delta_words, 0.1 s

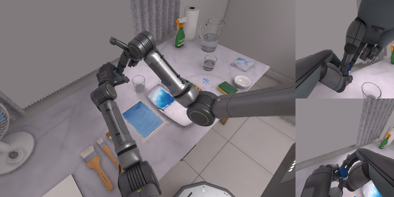R -162 492 588, -52 85 -6, 4 10 99, 28, tips 18 34 147, 29 81 149, 7 80 148, -12 48 76, -25 47 68. L -180 538 603, 24 74 63, 48 47 -74, 0, tips 30 -40 145, 20 -61 144, 7 -55 71, -12 -52 66, -26 -50 60. Camera 728, -5 78 63, 100 6 0

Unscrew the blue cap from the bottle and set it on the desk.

R right 0 close 15t504532488i497483495m499484493r500500497l501501497 L right 0 tipaway 0t497458478i507530481m500501503r500500500l500500500
